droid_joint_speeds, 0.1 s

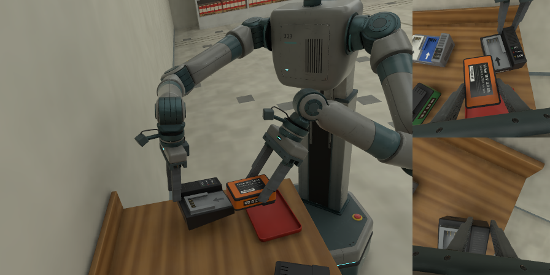R joints 80 13 -73 64 65 -96 -103, 782 -102 112, 15 -9 -98, -50 -87 0, 44. L joints 51 31 -41 115 -130 90 22, 674 118 137, 50 -34 -79, -57 -83 0, 75. Torso joints 733. Camera 1195 489 684, -61 -61 -50, -63 76 -16

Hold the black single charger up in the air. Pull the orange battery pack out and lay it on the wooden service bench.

[-0.05, 0.02, -0.08, 0.01, 0.01, 0.10, 0.02, 0.74, 0.29, -0.30, -0.15, -0.97, 0.15, -0.18, -0.64, 0.50, -0.003]
